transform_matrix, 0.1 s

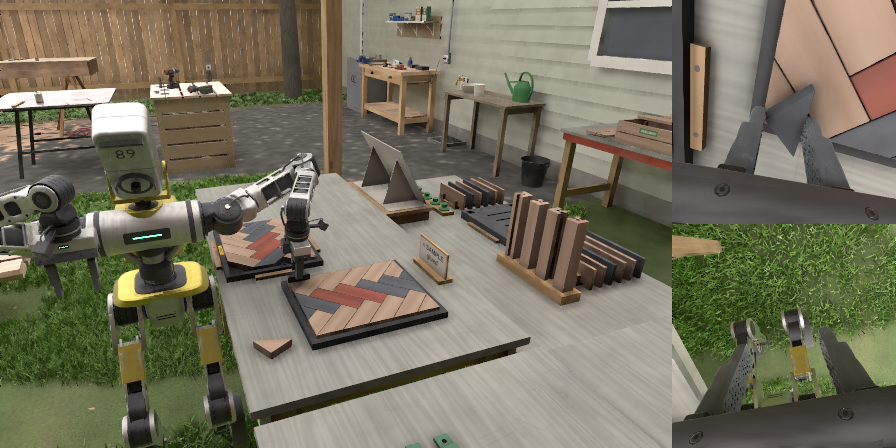R 381 -130 238, -1 0 -100, 0 -100 0, 59. L 197 389 72, -15 0 -99, 99 -1 -15, 33. Base. Camera 1343 91 749, -86 31 -41, 35 94 -1
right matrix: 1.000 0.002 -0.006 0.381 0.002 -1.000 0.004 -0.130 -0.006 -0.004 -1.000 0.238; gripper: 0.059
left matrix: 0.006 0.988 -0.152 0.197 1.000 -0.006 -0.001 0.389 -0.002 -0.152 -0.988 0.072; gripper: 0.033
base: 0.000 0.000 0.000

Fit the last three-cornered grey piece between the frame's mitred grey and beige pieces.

left matrix: 0.006 0.988 -0.153 0.197 1.000 -0.006 -0.001 0.389 -0.002 -0.153 -0.988 0.072; gripper: 0.000
base: -0.055 0.000 0.001
